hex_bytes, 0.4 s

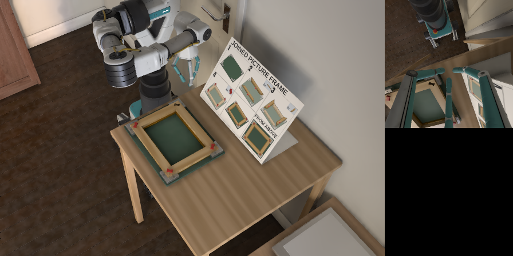R -8 1386 1263, 2 100 -7, 96 -4 -28, 24, tips 0 -19 200, 16 9 200, -15 9 199. Base. Camera 2322, 1 81 59, 100 -1 0

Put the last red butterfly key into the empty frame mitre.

BCA9EE7DB7097B3239DD0800800800800800800800800800800800800
